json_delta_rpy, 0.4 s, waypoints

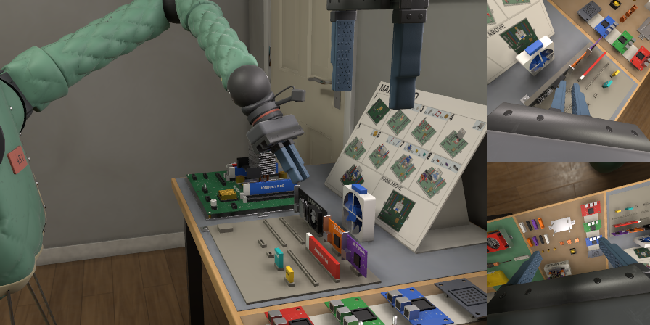R 576 -591 362, 0 0 -100, 0 100 0, 110. L 676 -147 127, 34 -51 -79, -84 -54 0, 13. Base. Camera 324 -1054 435, 25 93 -28, 97 -26 -2

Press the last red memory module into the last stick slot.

{"right": {"position": {"x": 0.1, "y": 0.1, "z": -0.3}}, "left": {"position": {"x": -4.5, "y": -101.5, "z": -41.5}, "rotation": {"roll": -0.4, "pitch": 0.0, "yaw": -26.8}}, "base": {"forward": 0.1, "left": 0.0, "turn_left": 0.0}}
